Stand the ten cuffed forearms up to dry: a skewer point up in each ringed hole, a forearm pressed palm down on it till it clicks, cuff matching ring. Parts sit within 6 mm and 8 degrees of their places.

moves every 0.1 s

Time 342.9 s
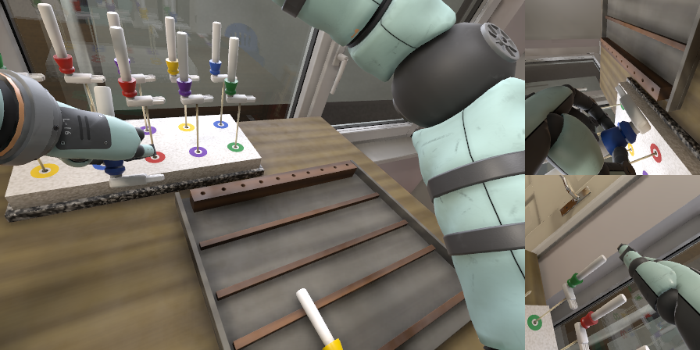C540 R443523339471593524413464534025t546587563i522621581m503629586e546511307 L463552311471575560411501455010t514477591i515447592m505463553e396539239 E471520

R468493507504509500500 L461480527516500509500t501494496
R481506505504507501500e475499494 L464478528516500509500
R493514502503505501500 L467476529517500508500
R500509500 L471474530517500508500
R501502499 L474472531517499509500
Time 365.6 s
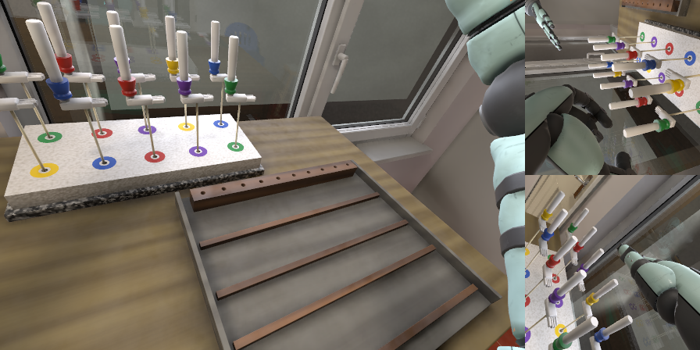C540 R502509360482598506406481529025t547587563i522621581m503629586e571511306 L395512319473575561410503456019t514483591i514439592m505463562e391518223 E471520

hold
hold
hold
R500499498 L500499499
L499499498
R500498498
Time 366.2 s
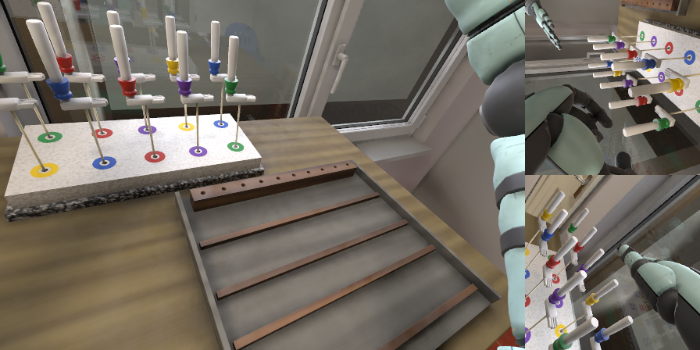C540 R501509360482598506406481530025t547587563i522621581m503629586e571511306 L395512319472575561410503456019t514483591i514439592m505463562e391518223 E471520

hold
hold
hold
B500496500
B499483499
B498468499
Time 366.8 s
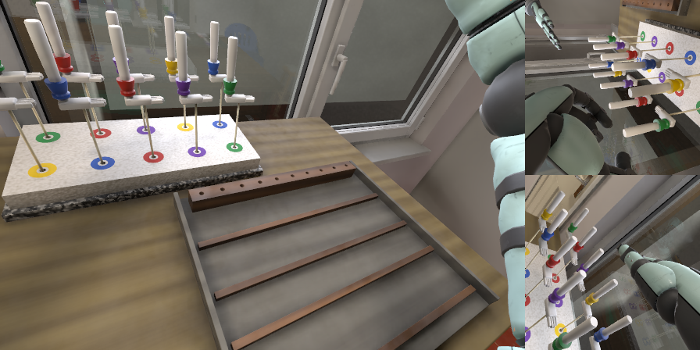C539 R501509360482598507406481529025t547587563i522621581m503629586e573511307 L395513319473575561411504456019t514483591i514439592m505463562e393518224 E471520

L509497502 B498457498
B498455498
R502500500 B498463498
B499477499
hold
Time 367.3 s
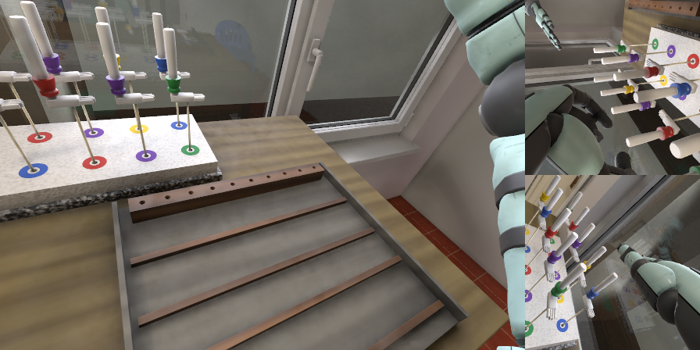C540 R501510359481598506407480530025t547587563i522621581m503629586e569511305 L394512319472574560410502456019t514483591i514439592m505463562e388518222 E471520

hold
hold
hold
hold
hold
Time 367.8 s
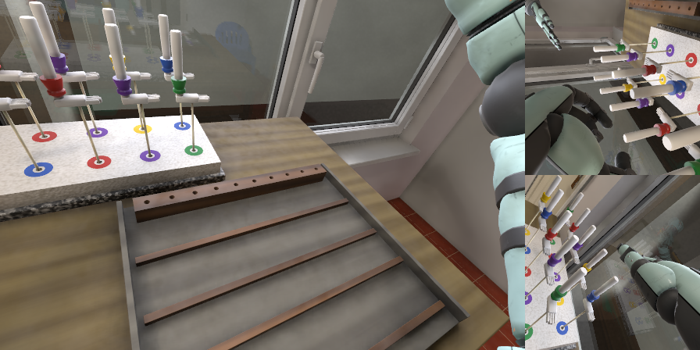C540 R501509360482598506406481529025t547587563i522621581m503629586e572511306 L395513319473575561410503456019t514483591i514439592m505463562e391518223 E471520

hold
hold
hold
hold
E506501
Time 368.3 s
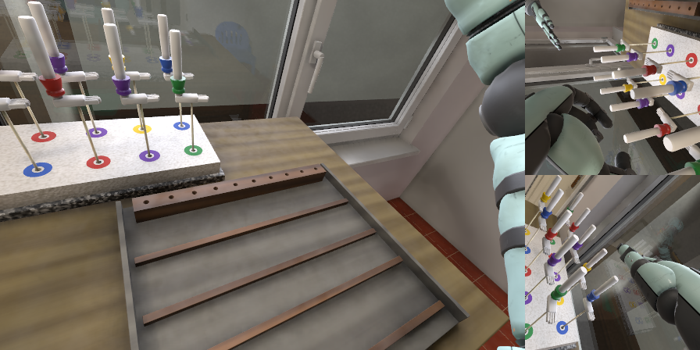C540 R501509360482598506406481529025t547587563i522621581m503629586e571511306 L395513319472575561410503456019t514483591i514439592m505463562e391518223 E471520

E525505
E547509
E558511
E546509
hold
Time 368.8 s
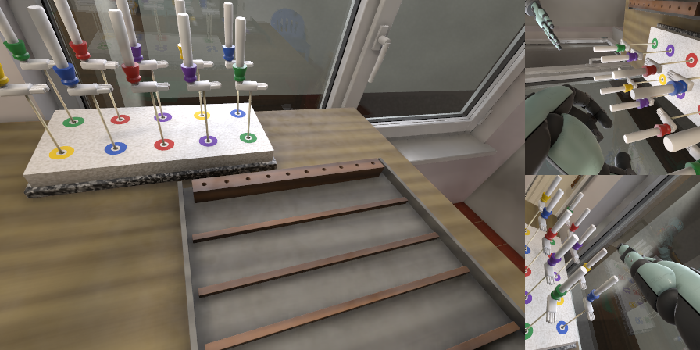C544 R525508358483598509413481546025t547587563i522621581m503629586e584509292 L413511336484575565404503472019t514483591i514439592m505463562e392517243 E482522

hold
hold
hold
hold
hold
L513500501502500500500i499499500
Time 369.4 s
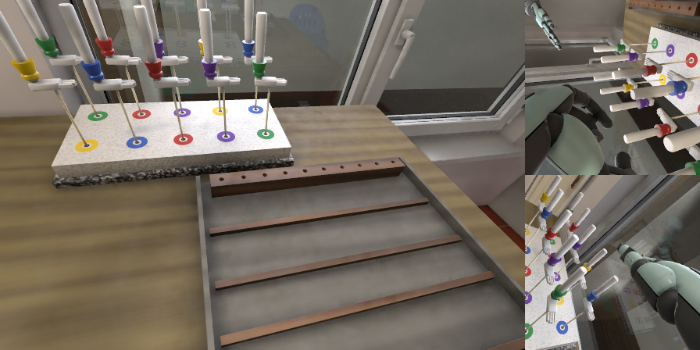C545 R532507356484598510416481550025t547587563i522621581m503629586e588509288 L420511341487574566403503477019t514483591i514439592m505463562e393517249 E486523

L527501504504500501500t500503500i499497500
L537502506506500502500
L543502507507499502500
L547502507508500501500i500499500
L549503508509500501500e513501513
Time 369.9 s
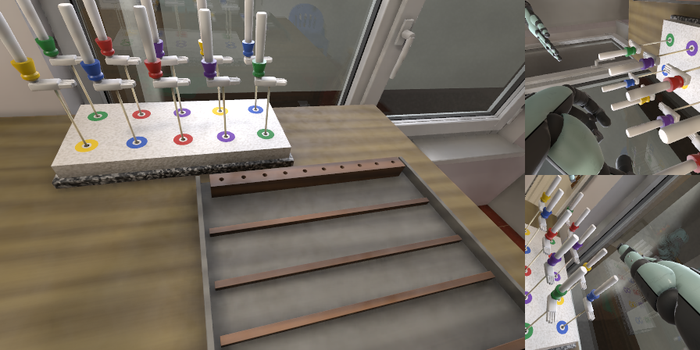C545 R532507356484598510416481550025t547587563i522621581m503629586e588509288 L442512346485565574403503477024t514486591i513436592m505463562e396518253 E486523

L549503508509500502500e516498513
L549502508508500502500
L549503508508500501500
L549504508508500501500
L549503508509500501500
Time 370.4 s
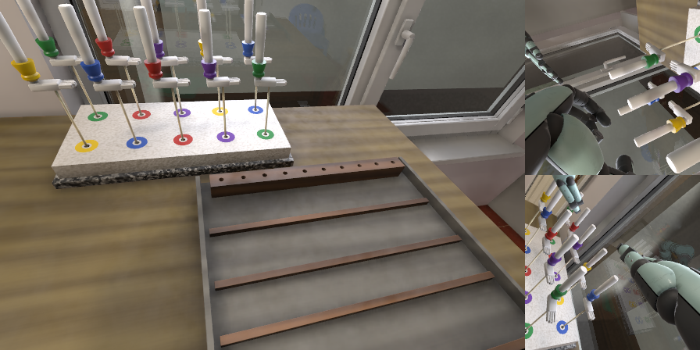C545 R532507356484598510416481550025t547587563i522621581m503629586e588509288 L470515352482553583403503477024t514486591i513436592m505463562e407517260 E486523

L549502508509500502500
L548502508508500502500
L547503507508499502500
L542503506508499501500
L536502506507500501500
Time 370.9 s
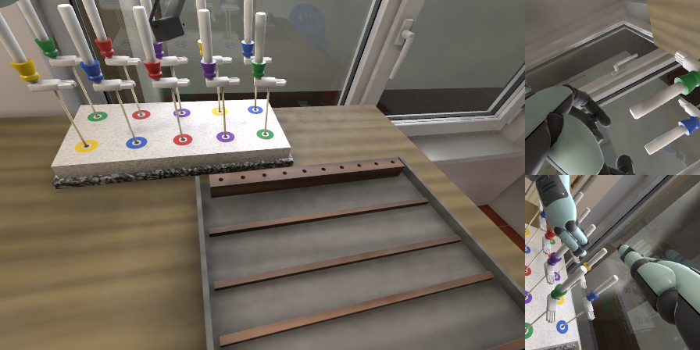C545 R532507356484598510416481550025t547587563i522621581m503629586e588509288 L495517357480539590403503476024t514486591i513436592m505463562e424517269 E486523

L528501504506500501500e524503507
L520500502504500501500
L511499501502500500500
hold
L499499498
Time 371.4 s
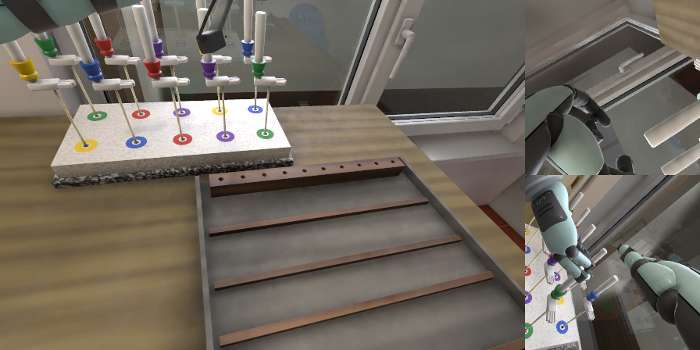C545 R532507356484598510416481550025t547587563i522621581m503629586e588509288 L503517359479535591403504476024t514486591i513436592m505463562e433517271 E486523

hold
hold
hold
L499498498
L498498498
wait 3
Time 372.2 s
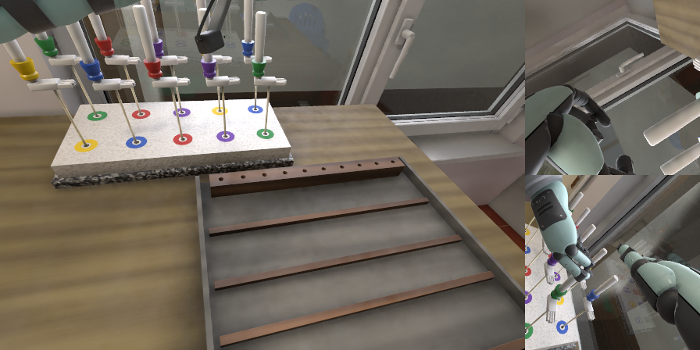C545 R532507356484598510416481550025t547587563i522621581m503629586e588509288 L503517359479535591403504476024t514486591i513436592m505463562e432517271 E486523

L498506502501502500500
L496514505501504500500
L495516506501503501500
L497515506
L499512504500501500500
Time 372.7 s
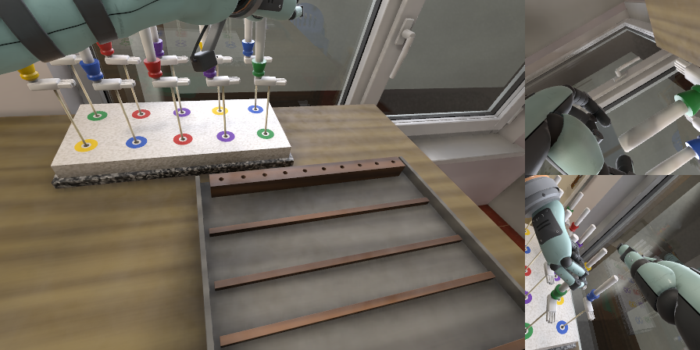C545 R532507356484598510416481550025t547587563i522621581m503629586e588509287 L502523362483534593402503480024t514486591i513436592m505463562e431522272 E486523

L499509502
L499505500
L498502500
L499500499
hold
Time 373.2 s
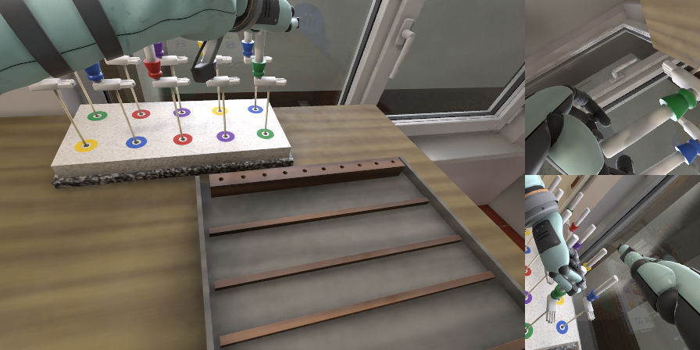C545 R532507356484598510416481550025t547587563i522621581m503629586e588509287 L501527363483534593402503481024t514486591i513436592m505463562e431525273 E486523

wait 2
L499498498t500495500i500505500
hold
Li500505500
Li501505500
Li500505500
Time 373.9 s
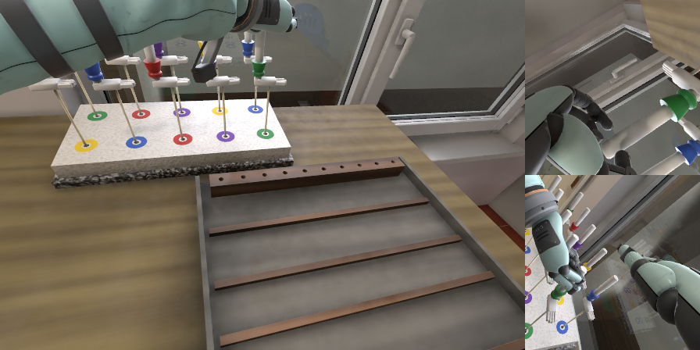C545 R532507356484598510416481550025t547587563i522621581m503629586e588509287 L501527363483534593402503481016t514481591i514442592m505463562e431524273 E486523

Lt501498500i501505500
Lt501497500i501505500
Lt501496500i501505500
Lt500496500i500505500
Lt500496500i500505500
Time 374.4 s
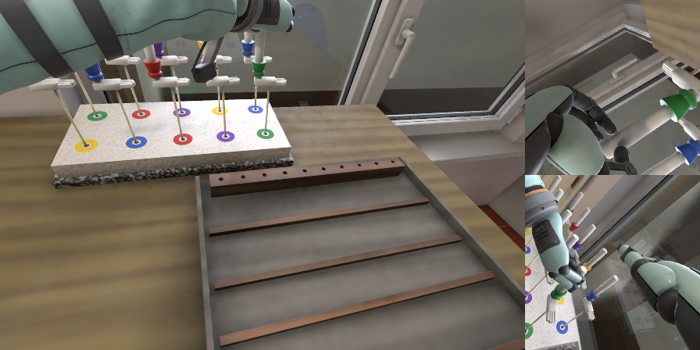C545 R532507356484598510416481550025t547587563i522621581m503629586e588509287 L501527363483534593402503481008t515477591i515449592m505463562e431524273 E486523

Lt500496500i500505500
Lt500496500i501506500
Lt500500499i501502499
Lt500497497i501504496m500500499
Lt500495496i501506495m500500497
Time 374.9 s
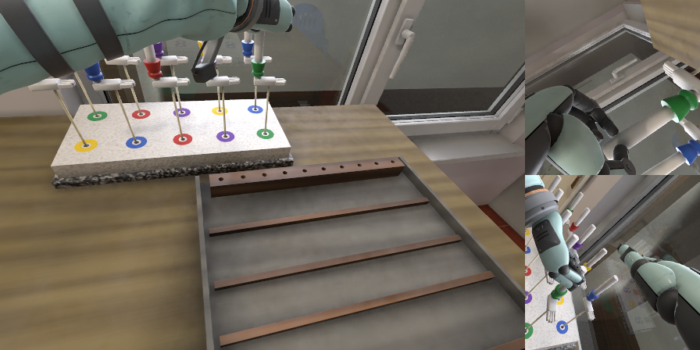C545 R532507356484598510416481550025t547587563i522621581m503629586e588509288 L501527363483534593402503481005t515475591i516452593m505463562e431524273 E486523

Lt500494497
Lm500500497
Lm500500497
hold
Lm500500497
hold
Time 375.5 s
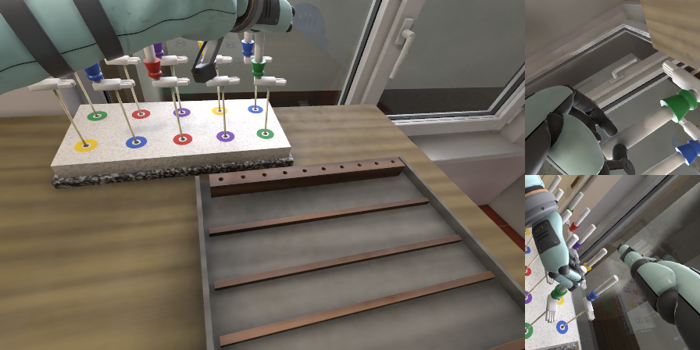C545 R532507356484598510416481550025t547587563i522621581m503629586e588509287 L501527363483534593402503481005t514475591i515451592m505463557e431524273 E486523

L499499498500498500500
L499499497500494499500m500500498
L500499496499492499500
L500498497499491500500
L500498498500491500500
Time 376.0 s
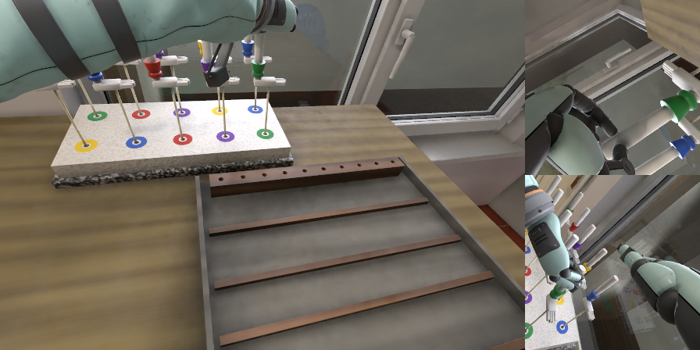C545 R532507356484598510416481550025t547587563i522621581m503629586e588509288 L501528363472535589405504469005t514475591i515451592m505463554e433524273 E486523

L500499497500491500500
L499498497500493500500
hold
hold
hold
Lt501497498i501503498
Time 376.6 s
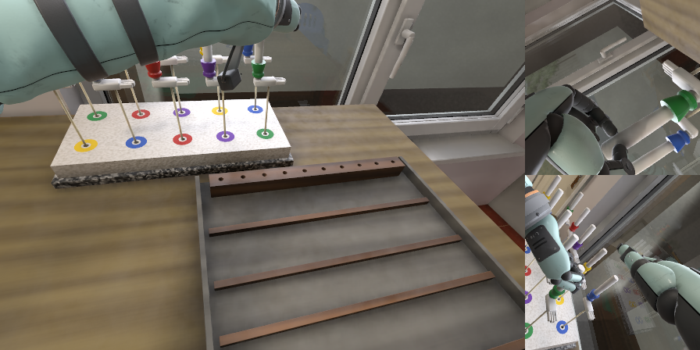C545 R532507356484598510416481550025t547587563i522621581m503629586e588509287 L501527362465535587408504462005t514475591i515451592m505463554e436524273 E486523

L498499497t499500500i500501500
Lt500501500i500499500
L498499498t500502500i500498500
L498498499t500503500i500497500
Lt500504500
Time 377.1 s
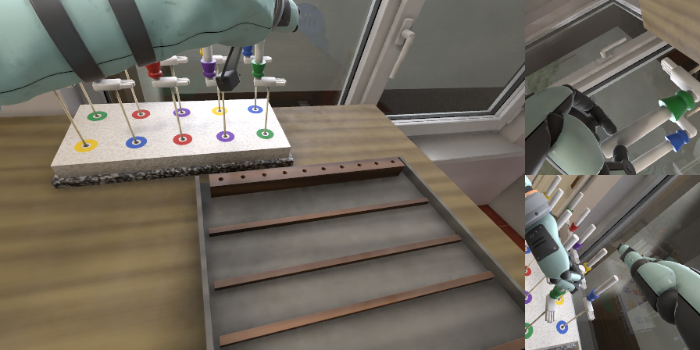C545 R532507356484598510416481550025t547587563i522621581m503629586e588509288 L501528362465535587408504462008t514477591i515448592m505463554e436524273 E486523

Lt499508500i498490499m500501503
Lt499510500i498486499m500500505
L500497497t499506500i498489499m500501506
L500493496m500500505
L500488494i500499500m500500504
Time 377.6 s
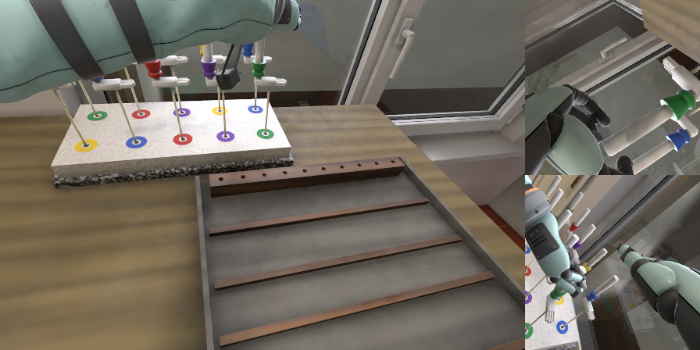C545 R532507356484598510416481550025t547587563i522621581m503629586e588509287 L501526362465535587408504462024t513486591i513435591m505464560e436523273 E486523

L500482491
L501476489
L501472487e502485495
L501473487e501485494
L501478489
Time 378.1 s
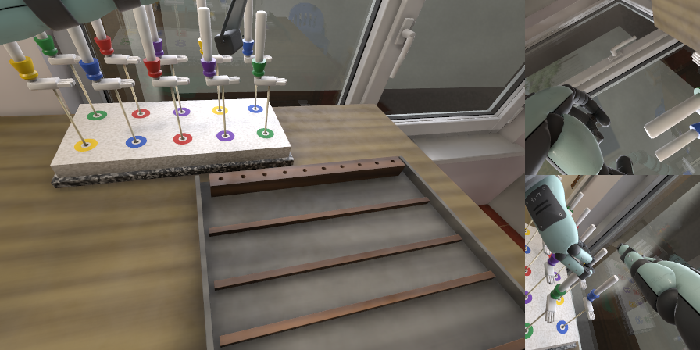C545 R532507356484598510416481550025t547587563i522621581m503629586e588509287 L502514356465535587408504462024t513486591i513435592m505464562e436515271 E486523

L501484492
L500492495
L499497498
hold
hold
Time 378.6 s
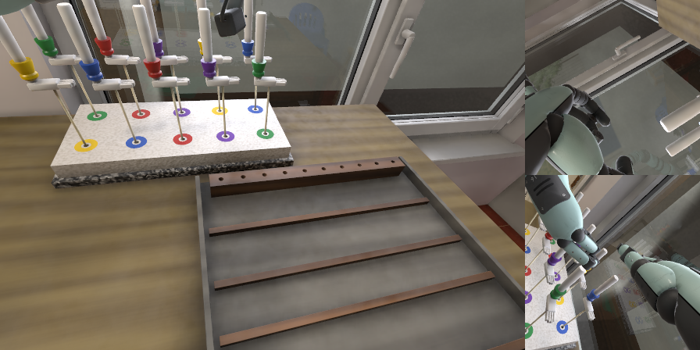C545 R532507356484598510416481550025t547587563i522621581m503629586e588509288 L502511355465535587408504462024t513486591i513435592m505464562e437513270 E486523

L499509505501506500500
L499520511502511500500
L497523512502512500500
L496522510501510500500
L497520508501505500500
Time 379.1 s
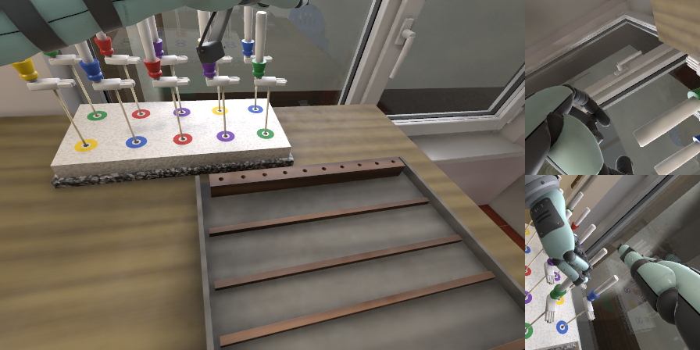C545 R532507356484598510416481550025t547587563i522621581m503629586e588509287 L502521360480533592403504477024t513486591i513435592m505464562e432522272 E486523

L498517506
L499512504
L498507502
L498503501
L498501500
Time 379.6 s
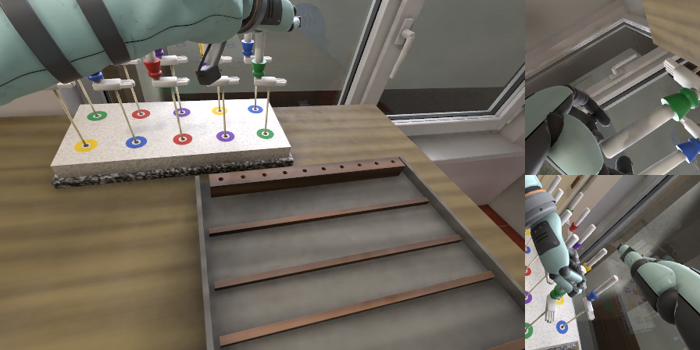C545 R532507356484598510416481550025t547587563i522621581m503629586e588509287 L502527363481533593403504478024t513486591i513435592m505464562e431526273 E486523

hold
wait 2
Lt501495500i501505500
hold
Li501505500
Li500505500
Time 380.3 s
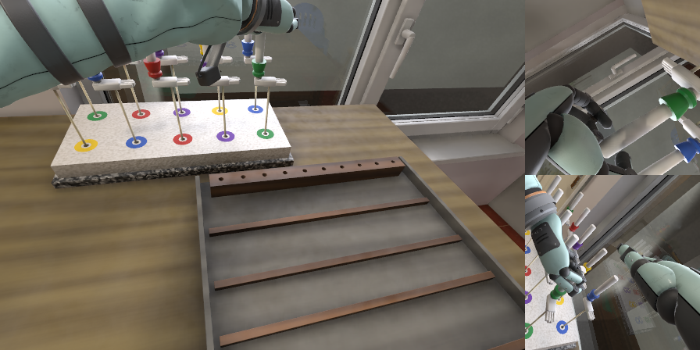C545 R532507356484598510416481550025t547587563i522621581m503629586e588509287 L501528364481533593403504478018t514482591i514440592m505464562e431526273 E486523

Li500505500
Lt500498500i500505500
Lt500497500i500505500
Lt501496500i501505500
Lt501496500i501505500
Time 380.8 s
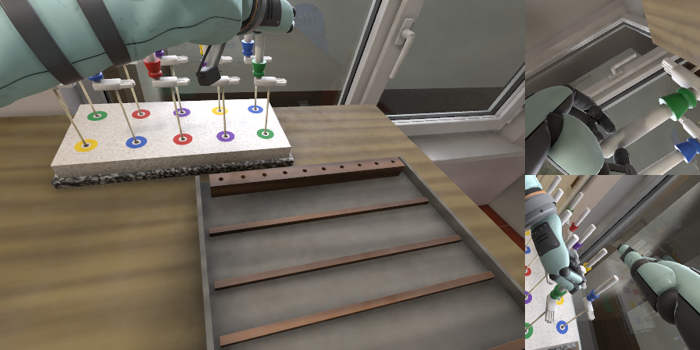C545 R532507356484598510416481550025t547587563i522621581m503629586e588509287 L501528364481533593403504478011t514479591i515446592m505464562e431526273 E486523

Lt501496500i501505500
Lt500496500i500505500
Li500501500
Lt499499498i500502498
Lt500496497i501505496m500500498
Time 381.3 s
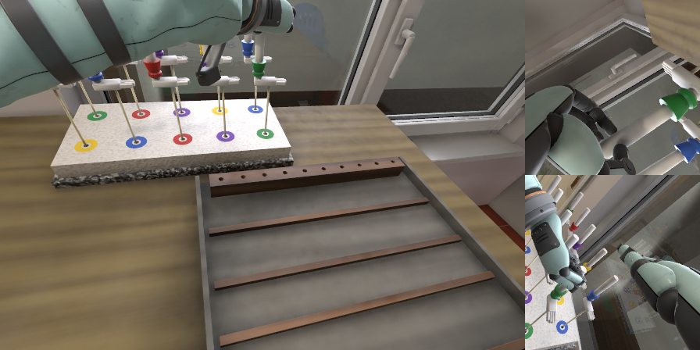C545 R532507356484598510416481550025t547587563i522621581m503629586e588509287 L501528364481533593403504478005t515475591i515451592m505464562e431526273 E486523

Lt501493496i502508495m500500497
hold
Lt501492497i502509496m500500497
Lt500495498i500507498
Lt500497499i500504499m500500497
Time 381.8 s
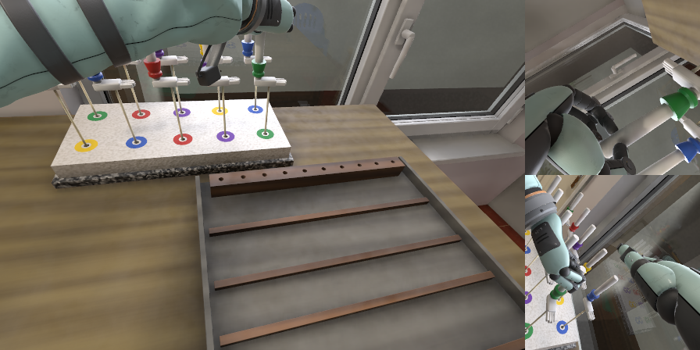C545 R532507356484598510416481550025t547587563i522621581m503629586e588509288 L501527364481533593403504478005t515475591i516452592m505464558e431526273 E486523

Lt500496498i500505498
Lt500497498m500500497
L500499498500499500500
L500499497500496500500m500499498
L500499497500493500500
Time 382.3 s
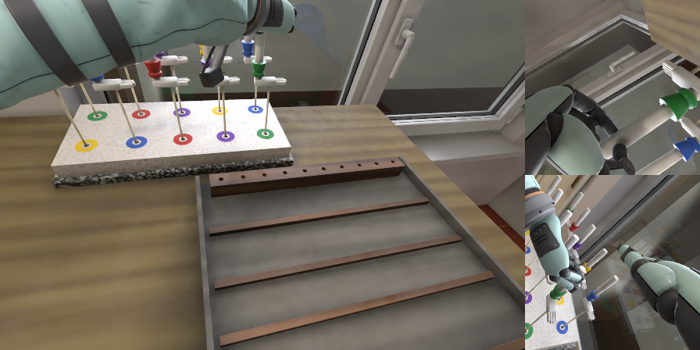C545 R532507356484598510416481550025t547587563i522621581m503629586e588509288 L501528363477533592404504474005t515475591i516452592m505463554e432526273 E486523

L500499498500492500500t501496498
L500498498499493500500t501495498i501506497
L500498498499493500500t501494497i501507496m500500499
L500498498500494500500t501495498i501506497
Lt501497498i501504497
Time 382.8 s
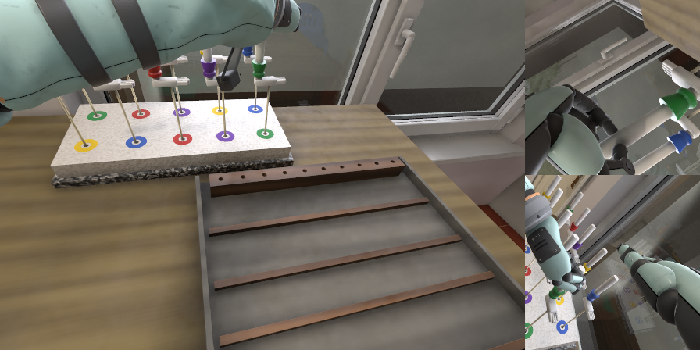C545 R532507356484598510416481550025t547587563i522621581m503629586e588509287 L502528363466534588407504462005t515475591i516452592m505463553e436525274 E486523

hold
L499499498i500504498m500500501
hold
Lt500499499i500502499
Lt501500500i501500500m500500499
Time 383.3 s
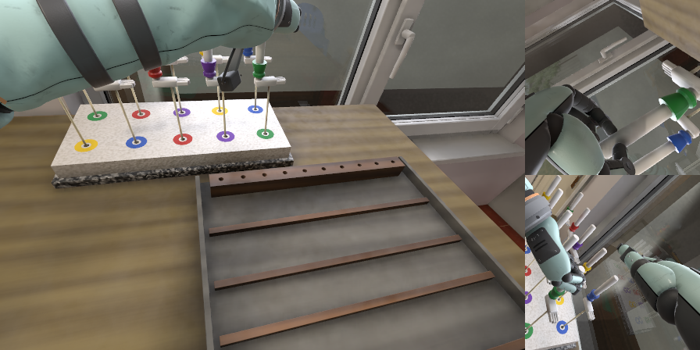C545 R532507356484598510416481550025t547587563i522621581m503629586e588509288 L502528363466533588407504462005t515475591i515451592m505463554e437526274 E486523

Lt500501500i500499500m500500499
Lt500502500i500498500
Lt500503500i500498500
L499498498t500504500i500497500
Lt499508500i499490500m500501503
Lt499508501i499489500m500500505
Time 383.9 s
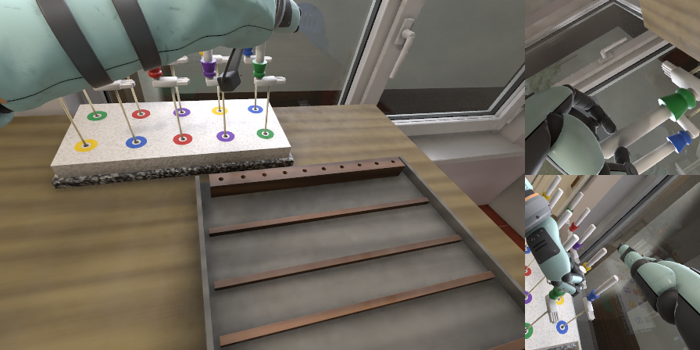C545 R532507356484598510416481550025t547587563i522621581m503629586e588509287 L502528363466533588407504462013t515480591i515446592m505463554e437526274 E486523

Lt499504500i499492499m500500506
Lm500500505
Li499499500m500500504
Li499499500m500500503
hold
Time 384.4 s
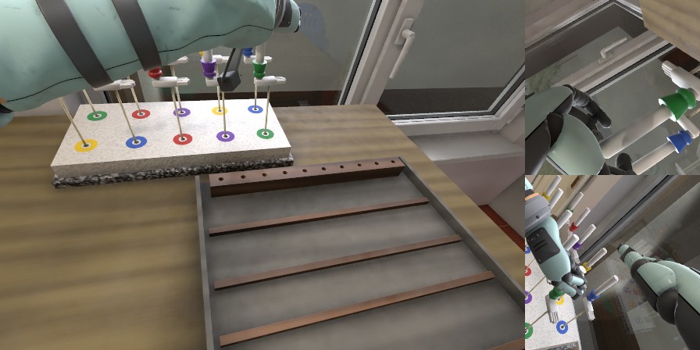C545 R532507356484598510416481550025t547587563i522621581m503629586e588509287 L502528363466533588407504462021t514484591i514438591m505463562e437526274 E486523

L498498498
hold
L498498497
L498499497
L498499498
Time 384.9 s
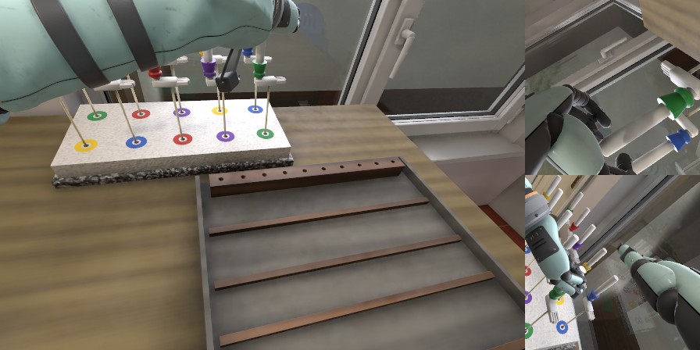C545 R532507356484598510416481550025t547587563i522621581m503629586e588509288 L501528363466533588407504462021t514484591i514437591m505463562e436526274 E486523

hold
hold
L500491496
L501482493
L502474490
L501468489e504483495
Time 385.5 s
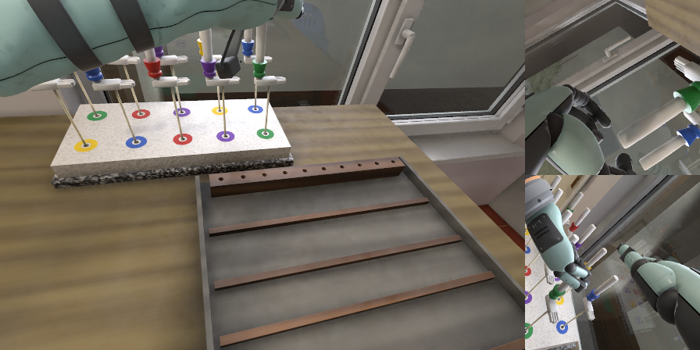C545 R532507356484598510416481550025t547587563i522621581m503629586e588509287 L502521360466533588407504462021t514484591i514437591m505463562e437522273 E486523

L491466492497498498500e503479494
L478468497493496496500
L465482504492495495500
L457496510492495495500
L454504513492495495500
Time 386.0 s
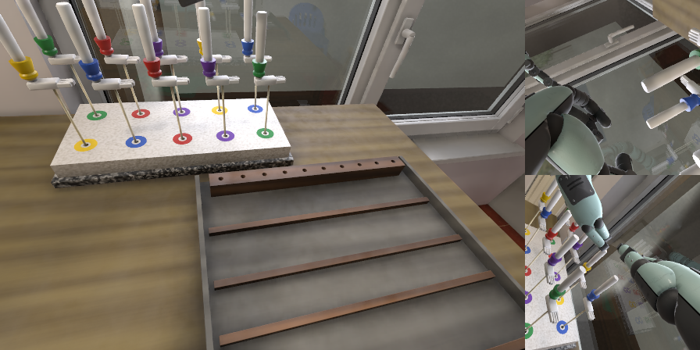C545 R532507356484598510416481550025t547587563i522621581m503629586e588509288 L488510361462546581411505456021t514484591i514437591m505463562e433515270 E486523

L454507513493496495500
L455508513493496496500
L457507513492495496500
L461506511493495496500
L466504509494496497500
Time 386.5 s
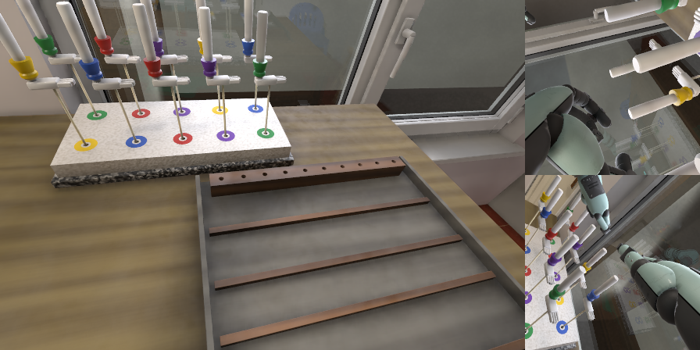C545 R532507356484598510416481550025t547587563i522621581m503629586e588509287 L464515369461560570415505448021t514484591i514437591m505463562e427518270 E486523

L472502506496497497500
L480500503497498498500
L488499501
hold
hold
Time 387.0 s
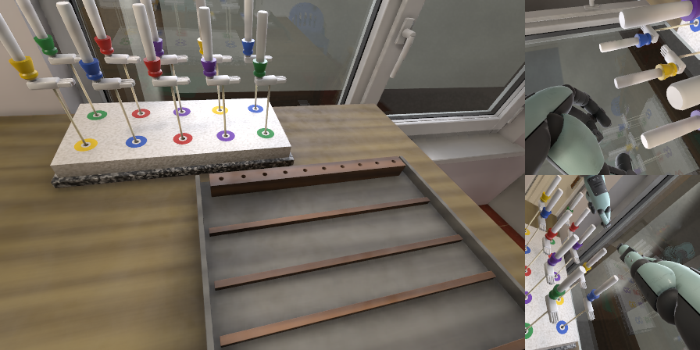C545 R532507356484598510416481550025t547587563i522621581m503629586e588509287 L455516372461565565417505445021t514484591i514437591m505463562e427518270 E486523

hold
hold
hold
L500498497
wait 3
L499508500501495500500
L498517503502491501500
